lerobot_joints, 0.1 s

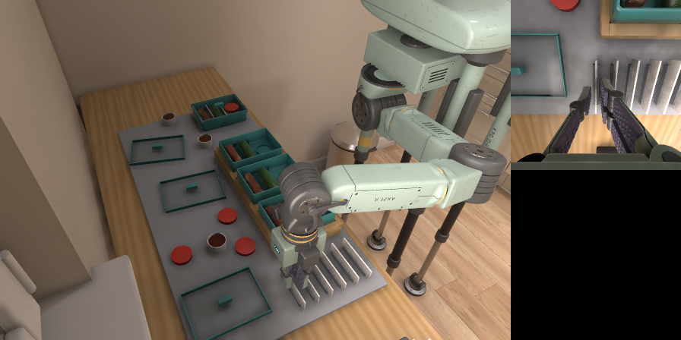R joints -83 102 79 92 78 100 78, 659 307 57, 0 0 -100, -100 -1 0, 15. Torso joints 573. Base. Camera 897 640 715, -31 -67 -67, -90 43 0
{"j1.pos": -82.6, "j2.pos": 101.9, "j3.pos": 79.3, "j4.pos": 91.9, "j5.pos": 77.7, "j6.pos": 100.0, "j7.pos": 78.1, "grip.pos": 12, "t1.pos": 573.5, "forward.pos": 0.0, "left.pos": 0.0, "turn_left.pos": 0.0}

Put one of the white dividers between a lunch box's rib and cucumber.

{"j1.pos": -82.7, "j2.pos": 101.2, "j3.pos": 79.8, "j4.pos": 92.4, "j5.pos": 78.3, "j6.pos": 99.4, "j7.pos": 78.5, "grip.pos": 12, "t1.pos": 573.5, "forward.pos": 0.0, "left.pos": 0.0, "turn_left.pos": 0.0}
